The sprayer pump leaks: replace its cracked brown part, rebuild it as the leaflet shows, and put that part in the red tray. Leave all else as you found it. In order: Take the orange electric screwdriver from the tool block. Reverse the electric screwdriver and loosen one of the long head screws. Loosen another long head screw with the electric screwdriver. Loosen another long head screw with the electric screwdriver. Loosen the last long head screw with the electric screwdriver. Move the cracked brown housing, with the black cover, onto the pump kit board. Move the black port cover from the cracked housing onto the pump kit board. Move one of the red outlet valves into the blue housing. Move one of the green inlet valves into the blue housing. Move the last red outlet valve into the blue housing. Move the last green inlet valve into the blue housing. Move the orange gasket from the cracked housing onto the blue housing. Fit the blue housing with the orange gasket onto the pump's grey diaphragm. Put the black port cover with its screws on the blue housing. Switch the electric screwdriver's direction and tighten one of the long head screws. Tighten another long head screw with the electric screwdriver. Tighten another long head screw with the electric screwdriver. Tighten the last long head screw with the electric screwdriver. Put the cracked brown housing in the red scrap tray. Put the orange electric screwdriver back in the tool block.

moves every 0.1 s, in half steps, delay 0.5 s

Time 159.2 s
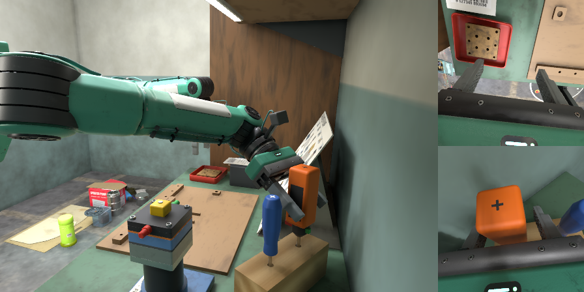C514 R543560368555559441427500432070e441508342 L485566494500600500465500406085e407519544

R453452545
R453460545
R444474549
R437486552
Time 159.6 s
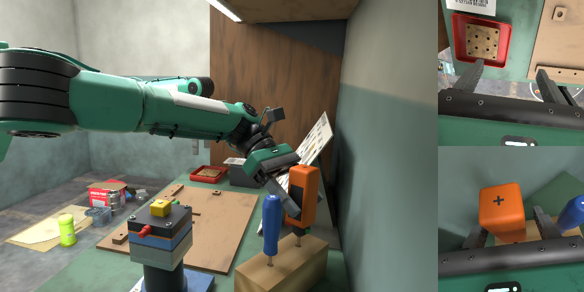C514 R541558370555559441427500432070e442506342 L485566494500600500465500406085e407519544

R433498551
R436506548
R449506538
R464504525
